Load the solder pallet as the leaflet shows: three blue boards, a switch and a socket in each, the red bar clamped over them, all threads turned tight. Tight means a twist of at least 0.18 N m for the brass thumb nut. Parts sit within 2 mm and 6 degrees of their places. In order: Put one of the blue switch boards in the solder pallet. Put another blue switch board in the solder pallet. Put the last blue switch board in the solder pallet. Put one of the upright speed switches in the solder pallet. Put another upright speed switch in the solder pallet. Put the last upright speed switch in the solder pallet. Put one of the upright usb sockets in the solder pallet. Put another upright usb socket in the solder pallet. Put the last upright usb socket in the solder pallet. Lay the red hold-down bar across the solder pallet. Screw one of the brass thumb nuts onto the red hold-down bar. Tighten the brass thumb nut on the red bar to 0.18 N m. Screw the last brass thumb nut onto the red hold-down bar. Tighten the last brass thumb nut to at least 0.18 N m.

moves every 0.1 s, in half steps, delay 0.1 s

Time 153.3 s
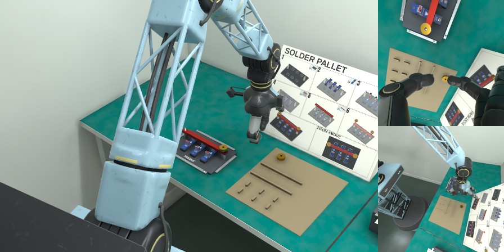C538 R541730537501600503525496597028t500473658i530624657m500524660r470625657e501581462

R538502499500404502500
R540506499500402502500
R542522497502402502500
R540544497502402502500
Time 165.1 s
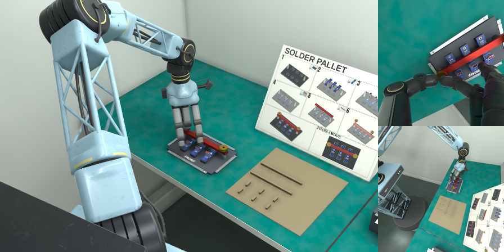C538 R479742567500600496521496402001t500482658i530594676m500506657r470595676e431608487

Rt500507498m500498500
Rm500498500
Rt500506498m500497500
Rt500506497m500497499
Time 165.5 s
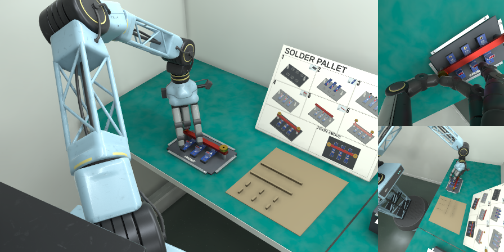C538 R479742568501600497521497402000t500485658i530594676m500505657r470595676e431609487

R500500500500500500500t500507497m500497499
Rm500497499
hold
Rm500496498
hold
Rt500504497m500497498
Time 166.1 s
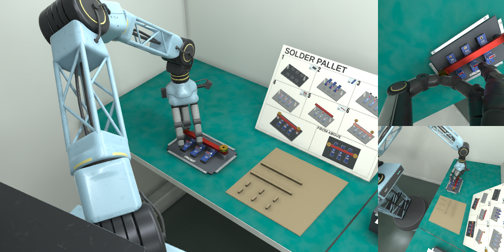C538 R479742568501600497521497402000t500487658i530594676m500505658r470595676e431609487

R502500496t500500498i500507497m500501499r500506497
R502500494t500493500i500520489m500510502r500516491
Rt500488501m500517503r500522487
R500500498500498500500t500489501i500519487r500518489
Rt500492501i500514489r500513491
